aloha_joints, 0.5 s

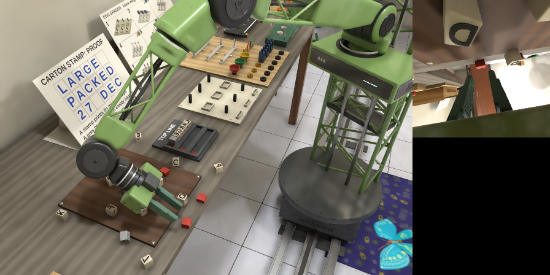R joints 0 68 67 37 83 33, 958 150 862, -48 60 -64, -78 -63 -1, 30. Torso joints 708. Base. Camera 1262 670 1611, -46 -61 -64, -80 60 0
[-0.005, 1.179, 1.176, 0.650, 1.456, 0.585, 0.29, 0.708, 0.000, 0.000, 0.000]

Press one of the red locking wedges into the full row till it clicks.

[-0.013, 1.196, 1.212, 0.673, 1.402, 0.568, 0.29, 0.708, 0.000, 0.000, 0.000]
